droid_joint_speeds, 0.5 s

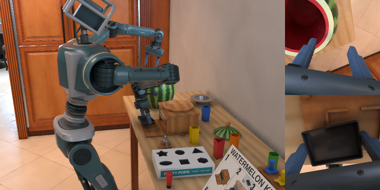R joints 85 2 -114 101 -114 72 -67, 368 44 50, 23 -2 -97, -10 -100 0, 99. L joints 116 34 -128 62 -67 94 64, 545 347 274, -18 18 -97, -68 68 26, 60. Torso joints 434. Base. Camera -339 -1420 750, 40 86 -33, 91 -42 -1

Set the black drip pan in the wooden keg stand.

[0.03, 0.22, -0.02, 0.20, -0.03, 0.05, 0.25, 0.13, 0.00, 0.00, 0.00, 0.00, 0.00, 0.00, 0.00, 0.45, 0.000, 0.000, 0.000, 0.000]
